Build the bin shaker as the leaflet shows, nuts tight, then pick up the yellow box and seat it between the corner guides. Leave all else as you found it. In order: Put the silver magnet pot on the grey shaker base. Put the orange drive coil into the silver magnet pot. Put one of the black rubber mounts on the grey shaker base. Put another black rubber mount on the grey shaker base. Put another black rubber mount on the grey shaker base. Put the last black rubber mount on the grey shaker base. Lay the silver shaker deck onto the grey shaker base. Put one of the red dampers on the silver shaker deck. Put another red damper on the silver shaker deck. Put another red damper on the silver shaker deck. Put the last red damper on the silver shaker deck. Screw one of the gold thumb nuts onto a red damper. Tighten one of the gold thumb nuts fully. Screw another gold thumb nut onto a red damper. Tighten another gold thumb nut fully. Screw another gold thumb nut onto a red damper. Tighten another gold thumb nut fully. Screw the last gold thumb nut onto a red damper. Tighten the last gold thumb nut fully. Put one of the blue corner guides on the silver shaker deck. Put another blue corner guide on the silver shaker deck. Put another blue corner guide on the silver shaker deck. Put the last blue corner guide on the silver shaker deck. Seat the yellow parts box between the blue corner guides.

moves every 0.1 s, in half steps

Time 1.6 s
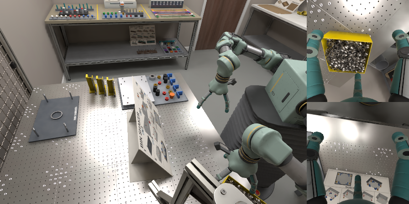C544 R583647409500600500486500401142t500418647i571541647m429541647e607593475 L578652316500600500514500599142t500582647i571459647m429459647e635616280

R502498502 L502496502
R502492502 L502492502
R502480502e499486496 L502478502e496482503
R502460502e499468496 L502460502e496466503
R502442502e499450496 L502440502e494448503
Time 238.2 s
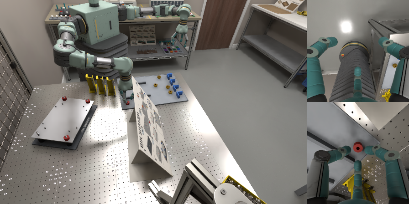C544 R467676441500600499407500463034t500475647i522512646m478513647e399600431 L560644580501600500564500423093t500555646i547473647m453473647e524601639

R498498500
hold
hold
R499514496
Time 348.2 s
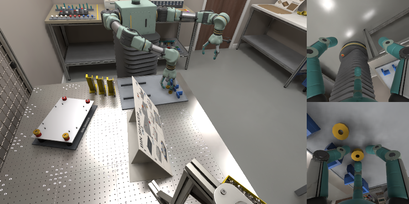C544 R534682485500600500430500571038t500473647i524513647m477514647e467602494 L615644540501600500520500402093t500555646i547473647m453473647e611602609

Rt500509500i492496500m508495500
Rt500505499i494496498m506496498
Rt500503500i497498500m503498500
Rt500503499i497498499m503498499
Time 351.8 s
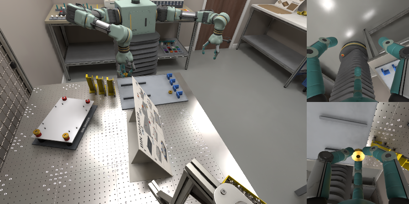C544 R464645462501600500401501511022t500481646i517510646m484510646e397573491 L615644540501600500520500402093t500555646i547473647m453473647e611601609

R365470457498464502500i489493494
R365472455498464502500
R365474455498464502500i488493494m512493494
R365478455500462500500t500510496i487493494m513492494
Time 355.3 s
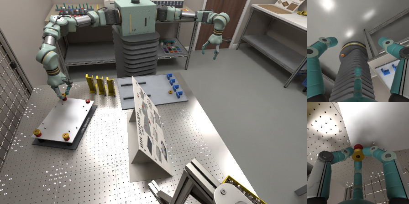C544 R377665433500600501425501434022t500482646i517510646m484510646e367593501 L614644540501600500520500402093t500555646i547473647m453473647e611601609

hold
hold
hold
R503496504498542500500
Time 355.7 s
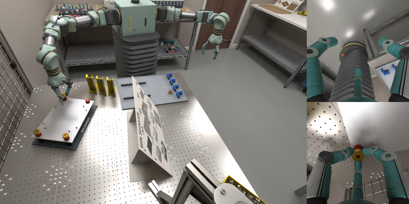C544 R377666433501600501425501434022t500482646i517510646m484510646e367594501 L614644540501600500520500402093t500555646i547473647m453473647e611601609

R503496504500586500500
R501496504500620500500
R500496502500632500500
R500496502500636500500
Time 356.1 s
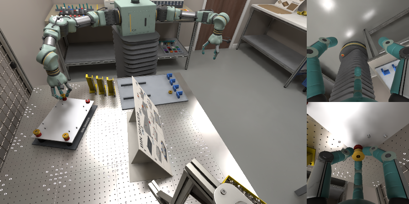C544 R377666432501600500400501494022t500482646i517510646m484511646e367594502 L614644540501600500520500402093t500555646i547473647m453473647e611601609

R501496504500636500500i484491492m515490492
R501496504500636500500
R501498504500636500500
R501498504500636500500e506498497
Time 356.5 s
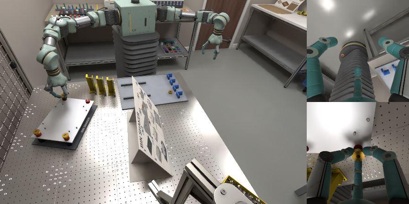C544 R377666432500600500418501558022t500482646i517510646m484510646e366595502 L614644540501600500520500402093t500555646i547473647m453473647e611601609

R501496504500636500500
R501496504500636500500
R501498504500636500500i483492491
R501498504500636500500
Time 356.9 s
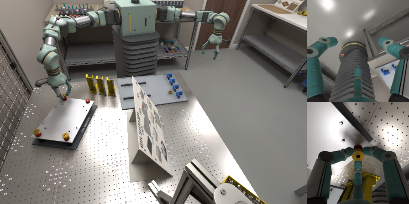C544 R377666432500600499492501600022t500482646i517510646m484510646e366595502 L614644540501600500520500402093t500555646i547473647m453473647e611601609

R501496504500634500500
R501496504500634500500
R503496504500636500500
R503496504500636500500
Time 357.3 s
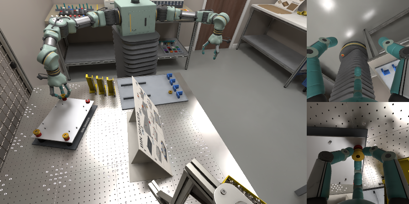C544 R377666432499600499564501577022t500481646i517510646m484510646e366596502 L614644540501600500520500402093t500555646i547473647m453473647e611601609

R503496504500636500500
R503496504500636500500
R503496504500636500500
R503496504500636500500
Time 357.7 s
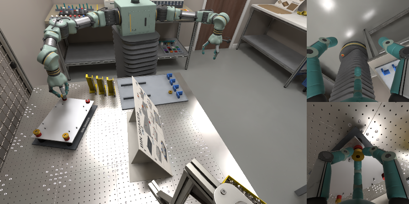C544 R377666432499600500600501510022t500481646i516510646m483509646e366597502 L614644540501600500520500402093t500555646i547473647m453473647e611601609

R503496504498636498500
R503496504498636498500e505502495
R503496504500636498500
R503496504500634500500t500513493i485491492m516492492
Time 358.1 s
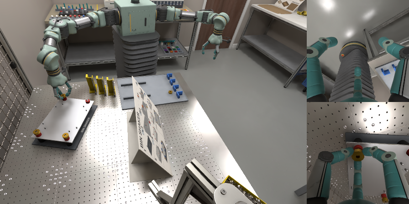C544 R377666432499600500578500437022t500481646i516510646m483509646e366598502 L614644540501600500520500402093t500555646i547473647m453473647e611601609

R503498504500634500500
R503496504500636500500
R503496504500630498500t500510495i489493494m512493494
R503496504500596498500t500503499i496498498m504498498
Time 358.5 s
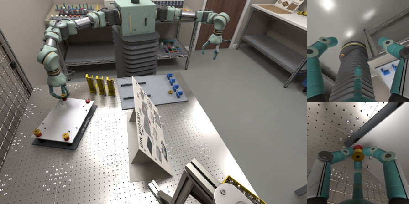C544 R377666433500600500513500401022t500481646i516510646m483510646e366599502 L614644540501600500520500402093t500555646i547473647m453473647e611601609

R503498504500554500500t500499500i501500500m499500500
R500496502500522500500t500498500i502501500m499501500
R500498502t500497500i503501500m498501500
Rt500496500i504502500m497501500
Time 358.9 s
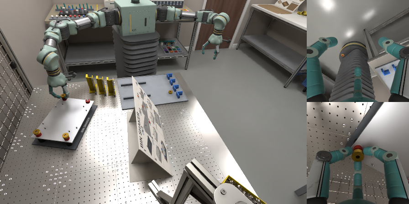C544 R377666432500600501497501400028t500478646i519511646m480511647e366599502 L614644540501600500520500402093t500555646i547473647m453473647e611601609

Ri503502500
Rm498501500
Rt500499500
Rt500499500i501500500
R501496504500492500500
R501496504500454500500
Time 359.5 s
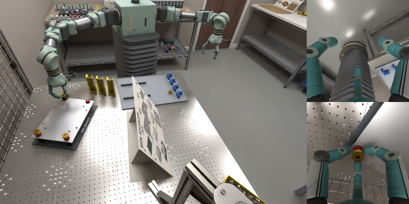C544 R377666432500600501498501400034t500475646i522513646m478512647e366599502 L614644540501600500520500402093t500555646i547473647m453473647e611601609

R501494504500410500500
R500494502500376500500
R500494502500360500500
R500494502500356500500
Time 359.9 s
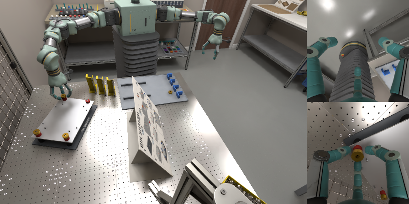C544 R377666433500600501554501416034t500475646i522513646m478512647e366599502 L614644540501600500520500402093t500555646i547473647m453473647e611601609

R500496502500356500500e509490494
R500496502500356500500
R500496502498356500500
R499498504498354500500
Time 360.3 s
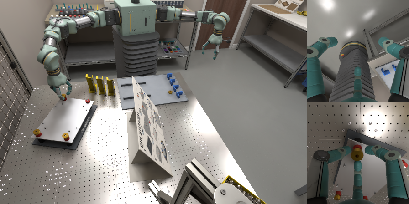C544 R377666432499600500599501483034t500475646i522513646m478512647e366597502 L614644540501600500520500402093t500555646i547473647m453473647e611601609

R499496504500354500500
R498496502500354500500
R500496502500356502500
R500498502500356500500
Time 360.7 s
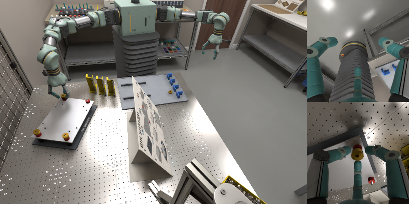C544 R377666432500600500579501562034t500475646i522513646m478512647e366597502 L614644540501600500520500402093t500555646i547473647m453473647e611601609

R501498504500356500500
R501498504500356500500
R500496502498356500500
R500496502498354500500e507492495
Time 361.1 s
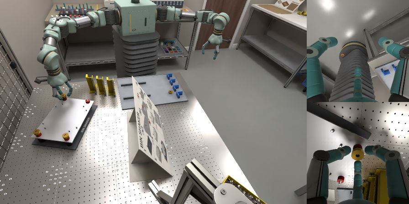C544 R377666433500600499508501600034t500475646i522513646m478512647e366596502 L614644540501600500520500402093t500555646i547473647m453473647e611601609

R498496502500354500500
R501496504500354500500
R500496502500356500500
R500496502500356500500
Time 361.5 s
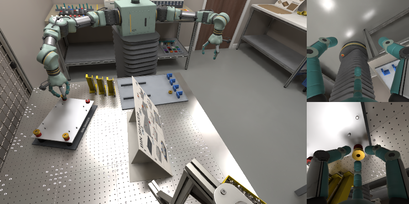C544 R377666433500600500432501573034t500475646i522513646m478512647e366595502 L614644540501600500520500402093t500555646i547473647m453473647e611601609

R500496502500356500500
R500496502500356500500
R500498502500354500500
R498498502500354500500
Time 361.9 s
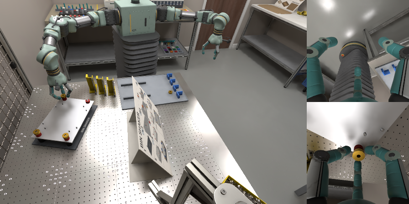C544 R377666432501600500400501499034t500475646i522513646m478512647e367595502 L614644540501600500520500402093t500555646i547473647m453473647e611601609

R499498504500354500500t500503500i497498500m504498499
R499496504500356500500t500509500i492495500m505497499
R501496504500364500500t500504500i496498500m505498500
R500496502500404500500t500504500i496498500m504498500
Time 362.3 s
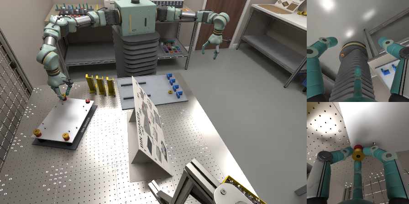C544 R377666433500600501433501426025t500481646i518511647m481510647e367594501 L614644540501600500520500402093t500555646i547473647m453473647e611601609

R500498502500458500500i497498498m502499499
R500498502500530500500t500507498i491494496m509496496e509498494
R500498502500588500500t500509496i488492494m513495494
R500496502500624500500
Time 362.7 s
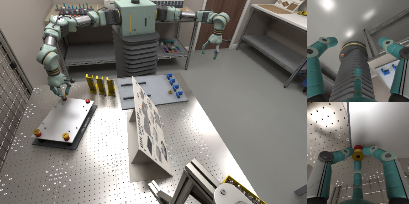C544 R377666432500600501434501425023t500482646i517509646m482510646e367594501 L614644540501600500520500402093t500555646i547473647m453473647e611601609

R500496502498640500500m511494494
R499496504498644500500t500509496i486495494m513492494
R499496504498646500500t500510495i484494492m514491492
R499496504500646498500t500511494i482493491m515490491
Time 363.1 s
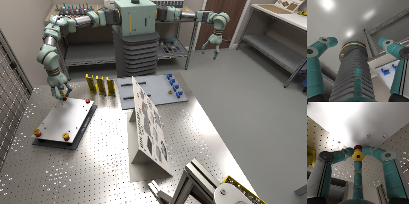C544 R377666432500600500400500496022t500482646i518508646m483511646e366595502 L614644540501600500520500402093t500555646i547473647m453473647e611601609

R501496504500646498500
R501496504500646500500t500511495i482494491m514490492e506502497
R501496504500646500500
R501496506500644500500
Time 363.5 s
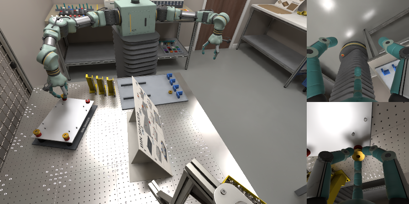C544 R377666432500600499430501571022t500482646i518508646m483510646e366595502 L614644540501600500520500402093t500555646i547473647m453473647e611601609

R501496506500644500500
R501496506500644500500
R503496506500646500500
R503496506500646498500
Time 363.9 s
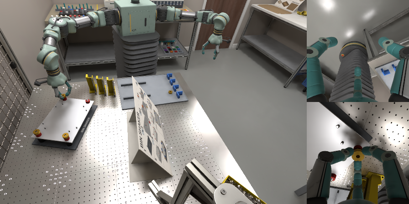C544 R377666432499600499505501600022t500482646i517508646m483509646e366596502 L614644540501600500520500402093t500555646i547473647m453473647e611601609

R503496506500646498500i482495492e507500495
R503496506500646498500
R503496504500646500500
R505496503500644500500
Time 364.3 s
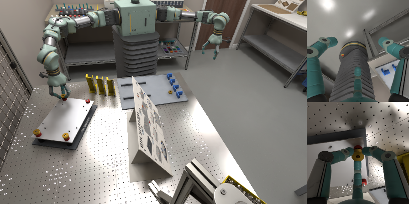C544 R377666432499600499578501563022t500482646i517509646m482509646e365596502 L614644540501600500520500402093t500555646i547473647m453473647e611601609

R505496503500644500500
R505496503500644498500
R503496504500646498500
R503496504500646498500
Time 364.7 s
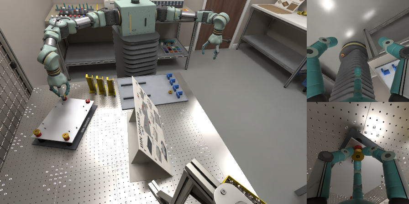C544 R377666433499600500599501485022t500482646i517509646m482509646e366597502 L614644540501600500520500402093t500555646i547473647m453473647e611601609

R502496502500646500500
R502496502500646500500
R502496502500644500500
R502496502500644498500e507504495
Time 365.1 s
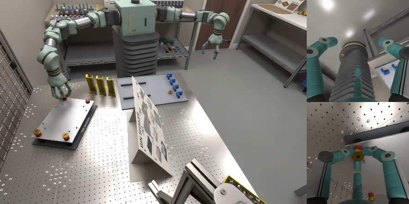C544 R377666433499600501556501417022t500482646i516509646m482509646e366599502 L614644540501600500520500402093t500555646i547473647m453473647e611601609

R500496502498638498500t500509496i487496495m512494495
R500496502500602500500t500503499i496499499m504498499
R500496502500558500500t500499500i501500500m500501500
R500496502500524500500t500498500i502501500m499501500
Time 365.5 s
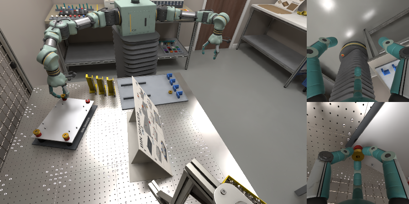C544 R377666433500600501496501400024t500481646i518509647m481510647e366599502 L614644540501600500520500402093t500555646i547473647m453473647e611601609

Rt500497499i502502499m498501499
Rt500496499i503502499m497501499
Rt500497500i503502500
hold
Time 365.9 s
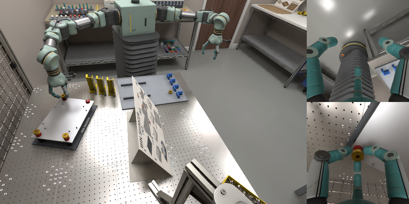C544 R377666432500600501492501400030t500477646i520511646m479511646e366599502 L614644540501600500520500402093t500555646i547473647m453473647e611601609

Rt500498501m500501501
R500498502500474500500i501501501m500501501
R498498502500430500500
R498498502500388500500i501501500
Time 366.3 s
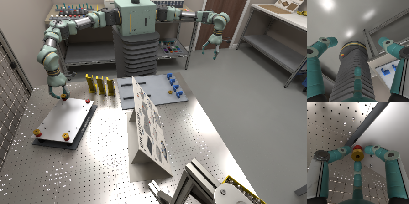C544 R377666432500600501506501400034t500475647i522512647m478512647e366599502 L614644540501600500520500402093t500555646i547473647m453473647e611601609

R498496502500366500500
R498496502500358500500
R500496502500356500500
R500496502498354500500
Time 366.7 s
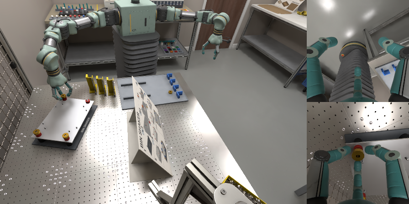C544 R377666432500600501581501441035t500475647i522513646m478512647e366598502 L614644540501600500520500402093t500555646i547473647m453473647e611601609

R501498504498354500500e505488495
R501498504498354500500
R499496504500354502500
R500496502500354502500
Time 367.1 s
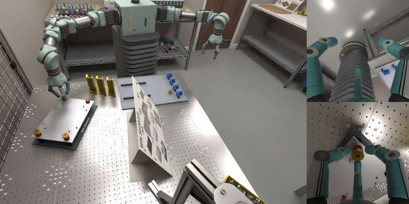C544 R377666433499600500598501521035t500475647i522513646m478512647e366597502 L614644540501600500520500402093t500555646i547473647m453473647e611601609

R500496502500354502500
R500496502500354500500
R500496502500354500500
R499498504500354500500
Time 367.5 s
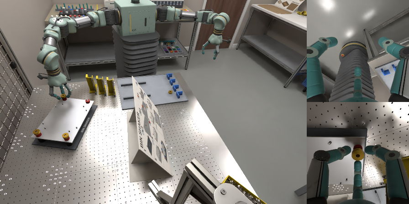C544 R377666432499600499559501581035t500475647i522513646m478512647e366596502 L614644540501600500520500402093t500555646i547473647m453473647e611601609

R499498504500354500500
R501498504500354500500
R500496502500354500500
R500496502500354500500
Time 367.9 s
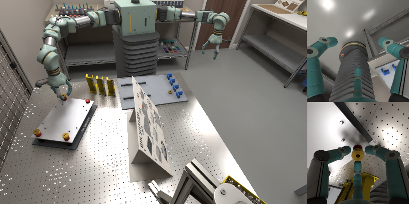C544 R377666432500600499469501595035t500475647i522513646m478512647e366596502 L614644540501600500520500402093t500555646i547473647m453473647e611601609

R500496502500354500500
R500496502500354500500
R500496502500356500500
R500496502500356500500
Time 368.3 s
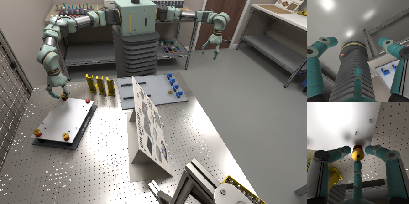C544 R377666432500600500409500541035t500475647i522513646m478512647e366595502 L614644540501600500520500402093t500555646i547473647m453473647e611601609

R499498504500354500500
R499498504500354500500e509490496
R499498504500354500500
R500496502500354500500t500505500i493496500m505498500
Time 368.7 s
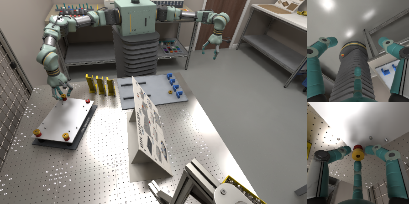C544 R377666433500600500408500460034t500475647i522513646m478512647e367594502 L614644540501600500520500402093t500555646i547473647m453473647e611601609

R500496502500354500500i492495500
R500496502500380500500t500505500i496498500m505497500
Rt500505500i500500499m505497500
R501498504500494500500t500502499i496497498m503498498
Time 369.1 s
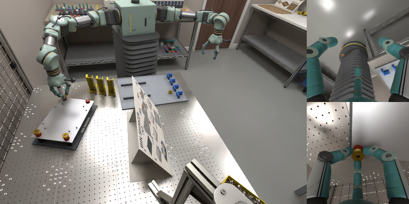C544 R377666432500600501447500415025t500480647i518511647m482510647e367593501 L614644540501600500520500402093t500555646i547473647m453473647e611601609

R501498504500562500500t500506496i490493495m509496495
R500498502500610500500t500509495i486491493m512494493
R498496502500634500500i487493494
R501496504500642500500t500508497i487495495m510493495
